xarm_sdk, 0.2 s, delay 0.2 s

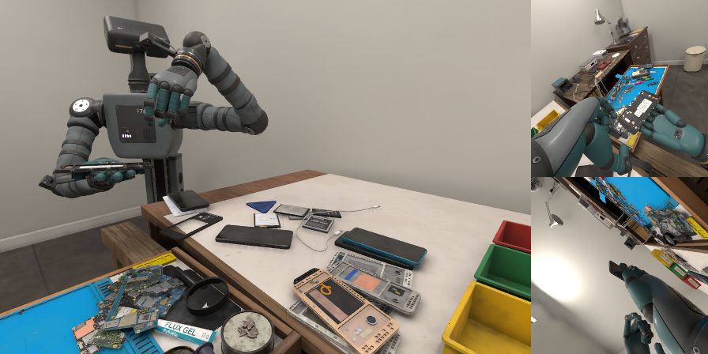R 542 127 230, 37 27 89, 70 55 -46, 30, tips 55 104 74, 27 144 97, 5 153 102, -18 145 98, -40 124 84. L 491 214 239, 9 -28 -96, -99 -6 -8, 32, tips 15 -15 109, 16 -79 110, 6 -44 74, -10 -40 66, -22 -39 60. Camera 1017 419 269, -97 2 -24, 2 100 1
right.set_servo_cartesian([541.9, 127.3, 229.9, -27.6, 0.7, -52.3])
right.set_gripper_position(263)
right.move_thumb(54.9, 103.7, 74.3)
right.move_index(27.1, 143.6, 97.0)
right.move_middle(4.5, 153.3, 102.0)
right.move_ring(-17.6, 144.6, 97.6)
right.move_little(-40.0, 124.2, 83.9)
left.set_servo_cartesian([491.0, 213.6, 239.4, -175.3, -16.5, -87.6])
left.set_gripper_position(281)
left.move_thumb(15.2, -14.7, 109.0)
left.move_index(15.5, -79.0, 110.0)
left.move_middle(6.1, -43.8, 74.5)
left.move_ring(-9.9, -40.1, 65.8)
left.move_little(-21.6, -39.1, 59.6)

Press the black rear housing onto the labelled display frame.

right.set_servo_cartesian([541.9, 127.3, 230.1, -27.5, 0.8, -52.3])
right.move_thumb(54.9, 103.7, 74.4)
right.move_index(27.2, 143.2, 97.3)
right.move_middle(4.7, 153.3, 101.9)
right.move_ring(-17.6, 144.5, 97.4)
right.move_little(-40.0, 124.3, 84.0)
left.set_servo_cartesian([446.2, 244.7, 237.3, -176.2, -8.9, -103.2])
left.set_gripper_position(287)
left.move_thumb(15.2, -13.8, 108.8)
left.move_index(15.4, -79.7, 110.1)
left.move_middle(6.1, -43.9, 74.9)
left.move_ring(-9.9, -40.2, 66.2)
left.move_little(-21.4, -39.1, 60.0)
